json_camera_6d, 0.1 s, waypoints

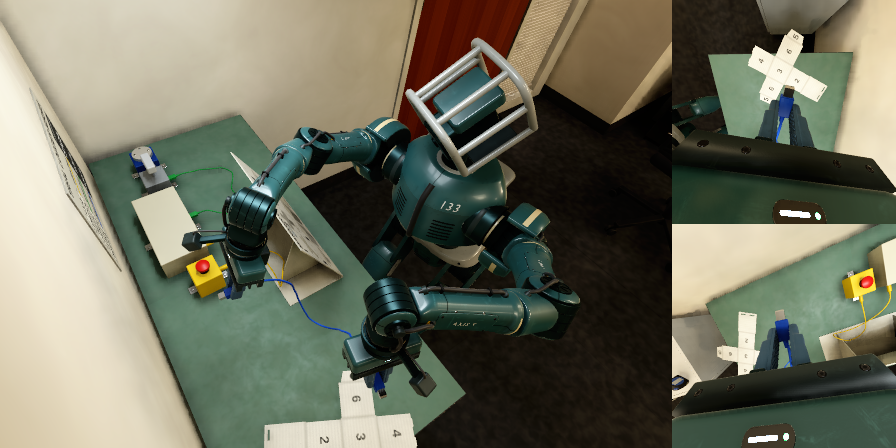R -193 122 754, -30 68 67, -43 -72 54, 16. L 68 259 670, -2 72 70, -94 23 -26, 16. Base. Camera 1089, 6 -62 -79
{"right": {"position": [-0.193, 0.122, 0.754], "rotation": [-0.851, 0.122, -0.510, -0.429, -0.722, 0.543], "gripper": 0.016}, "left": {"position": [0.068, 0.259, 0.670], "rotation": [0.344, 0.659, -0.668, -0.939, 0.228, -0.258], "gripper": 0.016}, "base": [0.000, 0.000, 0.000]}

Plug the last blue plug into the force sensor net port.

{"right": {"position": [-0.194, 0.121, 0.755], "rotation": [-0.852, 0.120, -0.509, -0.427, -0.722, 0.545], "gripper": 0.000}, "left": {"position": [0.067, 0.258, 0.670], "rotation": [0.342, 0.661, -0.668, -0.939, 0.226, -0.257], "gripper": 0.000}, "base": [-0.002, -0.034, -0.009]}
